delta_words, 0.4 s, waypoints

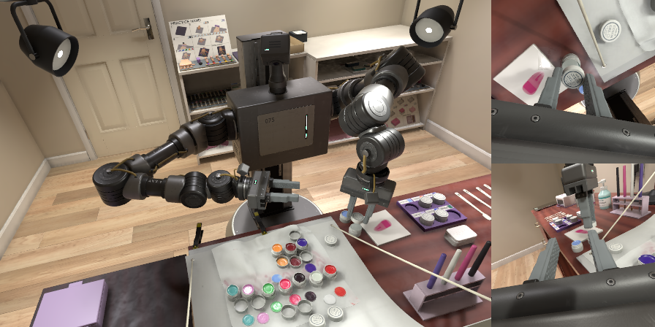R 90 526 616, 98 0 -20, -20 2 -98, 41. L 243 561 548, -8 100 3, -85 -8 52, 30. Base. Camera 623, -5 57 82, 100 8 0

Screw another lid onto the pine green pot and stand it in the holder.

R right 1 tipaway 0 L right 6 down 23 near 2 tipaway 3 tipleft 9 close 29 B500500500
